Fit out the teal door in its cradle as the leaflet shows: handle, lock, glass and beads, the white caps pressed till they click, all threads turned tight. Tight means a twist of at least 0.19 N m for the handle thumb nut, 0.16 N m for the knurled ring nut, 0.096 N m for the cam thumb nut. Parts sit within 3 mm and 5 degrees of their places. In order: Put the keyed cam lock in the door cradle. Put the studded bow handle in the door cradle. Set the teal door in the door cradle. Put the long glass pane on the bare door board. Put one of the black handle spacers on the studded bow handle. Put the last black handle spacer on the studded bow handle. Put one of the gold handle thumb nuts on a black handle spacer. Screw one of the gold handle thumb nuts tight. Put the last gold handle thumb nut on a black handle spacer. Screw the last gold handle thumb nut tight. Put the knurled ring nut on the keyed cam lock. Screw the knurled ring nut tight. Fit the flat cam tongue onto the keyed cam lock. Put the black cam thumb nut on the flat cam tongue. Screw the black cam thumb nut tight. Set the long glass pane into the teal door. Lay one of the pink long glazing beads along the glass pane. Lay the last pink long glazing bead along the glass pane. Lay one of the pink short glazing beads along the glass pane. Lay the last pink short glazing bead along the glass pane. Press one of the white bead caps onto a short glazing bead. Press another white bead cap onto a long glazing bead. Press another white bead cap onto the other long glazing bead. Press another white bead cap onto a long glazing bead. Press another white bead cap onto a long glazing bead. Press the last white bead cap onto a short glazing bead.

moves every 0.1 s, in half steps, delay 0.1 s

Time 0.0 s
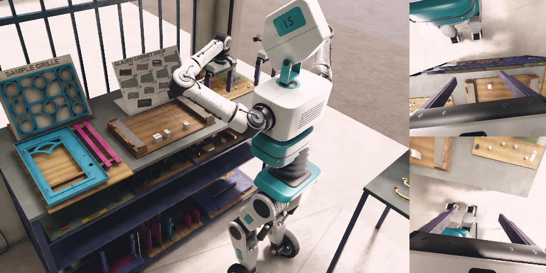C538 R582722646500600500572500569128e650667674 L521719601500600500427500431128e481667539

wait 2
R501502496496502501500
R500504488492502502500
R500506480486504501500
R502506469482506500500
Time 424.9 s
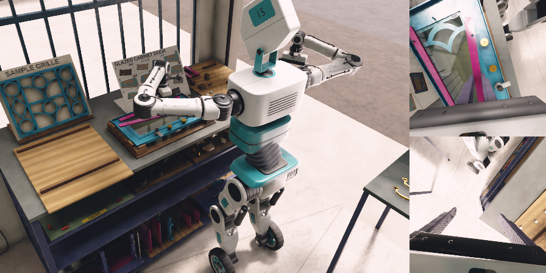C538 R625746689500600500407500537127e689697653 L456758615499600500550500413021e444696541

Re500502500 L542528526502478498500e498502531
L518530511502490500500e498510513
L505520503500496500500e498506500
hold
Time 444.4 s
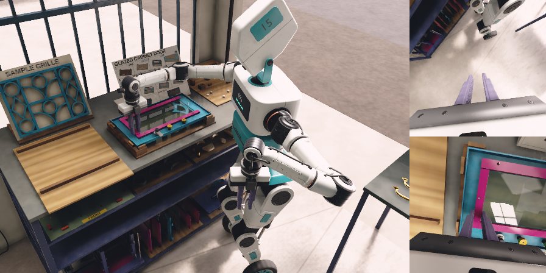C538 R422770591500600499576500565021e474712644 L542746456500600500600500505027e611704442

hold
hold
R500502500500500498512
hold
hold
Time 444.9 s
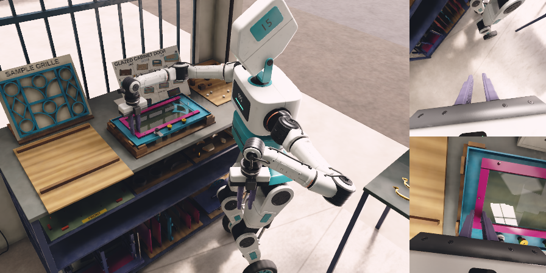C538 R422770591500600500576500565021e474712644 L542746456500600500600500505027e611704442

hold
hold
hold
R502486502500500500503
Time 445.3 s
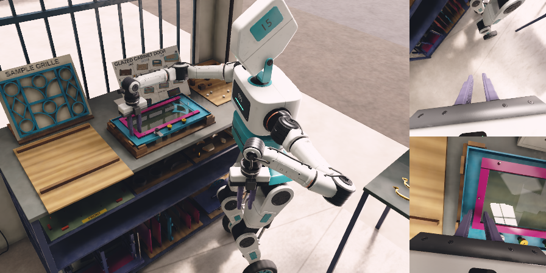C538 R422770591501600500576500565033e474712644 L542746456500600500600500505027e611704442

R507462507
R525446522
R547448544
R570464564e528494590
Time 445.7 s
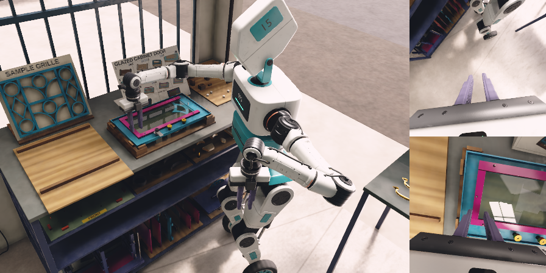C538 R424763593500600500576500565036e474710647 L542746456500600500600500505027e611704442

R585484579e544498609
R593498585
R595502587
R597502587
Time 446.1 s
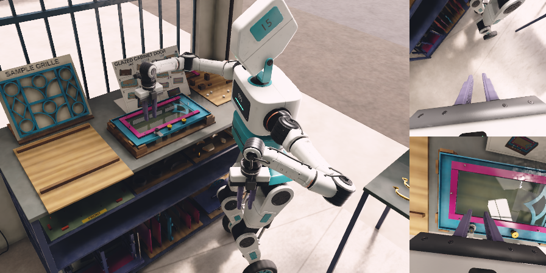C538 R441759609499600499576501565036e483709669 L542746456500600500600500505027e611704442

R597502587
R597502585
R597502585
R595500587
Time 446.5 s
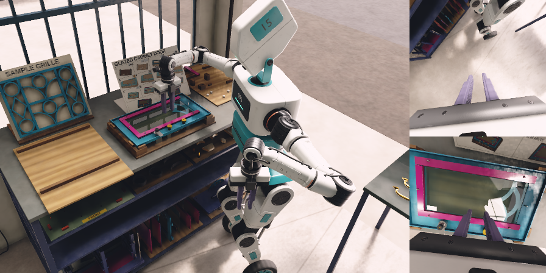C538 R461759627499600499576501565036e501708690 L542746457500600501600500505027e611704442

R593500589
R590500592
R584500595e652452537
R577500601e661454519
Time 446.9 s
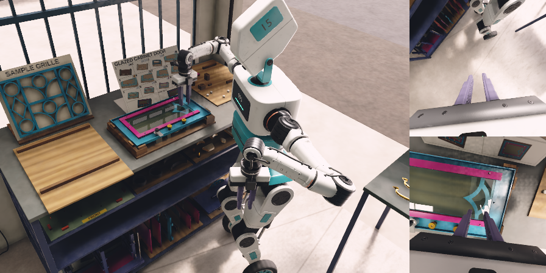C538 R481759647499600500576501565036e529699705 L542746457500600500600500505027e611704442

R570502604e655460500
R563502610e640470484
R553500614
R550500616
